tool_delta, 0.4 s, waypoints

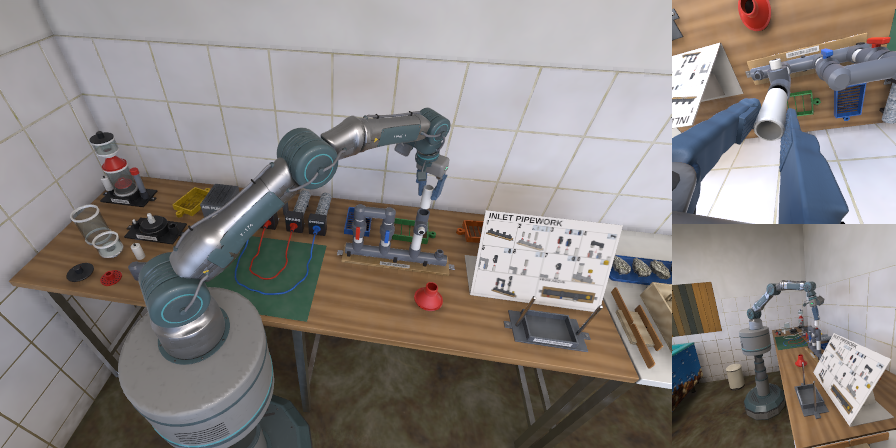R 286 694 917, 12 98 15, -79 0 62, 30. Base. Camera 1031, 1 68 74, 100 -1 0

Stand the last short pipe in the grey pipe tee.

R497500516500499502470 B500500500
